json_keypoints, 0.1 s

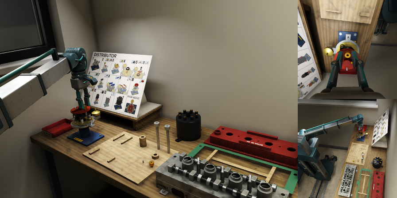R 345 -705 186, 0 0 -100, -10 100 0, 25. Base. Camera -609 -66 587, 62 -71 -34, -77 -63 -8
{"arm": {"points": [344.6, -705.6, 306.5, 347.3, -727.8, 186.4, 342.9, -683.0, 186.5]}, "base": [0.0, 0.0, 0.000]}

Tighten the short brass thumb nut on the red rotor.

{"arm": {"points": [344.8, -705.8, 306.4, 354.4, -719.7, 186.3, 335.8, -691.2, 186.4]}}
